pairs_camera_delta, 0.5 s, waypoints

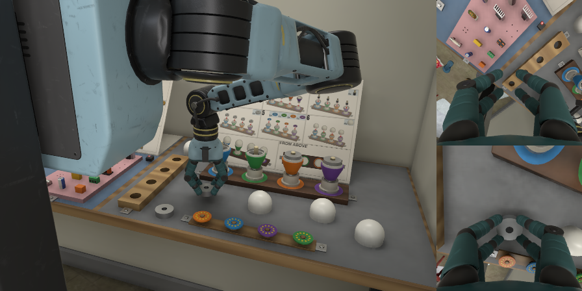R -30 104 896, 0 93 38, 100 0 1, 20, tips 20 -18 130, 19 19 130, -19 19 130, -19 -17 130. L -263 -82 905, -1 92 38, 91 -15 39, 19, tips 19 18 131, 19 -18 131, -19 -18 131, -19 18 131. Base. Camera 469, 1 -93 -38

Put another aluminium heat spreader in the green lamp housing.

R: position x=+47 y=-89 z=+0 rotation rx=-0.1 ry=+0.0 rz=+0.0 grip=-15 thumb thumb_x=-1 thumb_y=+11 thumb_z=-4 index index_x=+1 index_y=-15 index_z=-5 middle middle_x=+1 middle_y=-18 middle_z=-7 ring ring_x=+1 ring_y=+15 ring_z=-6 | L: position x=+0 y=+0 z=+0 rotation rx=+0.1 ry=+0.0 rz=+0.0 grip=-1 index index_x=+0 index_y=+0 index_z=+0 middle middle_x=+0 middle_y=+0 middle_z=-1 ring ring_x=+0 ring_y=+0 ring_z=+0 | base forward=+0 left=+0 turn_left=+0.0
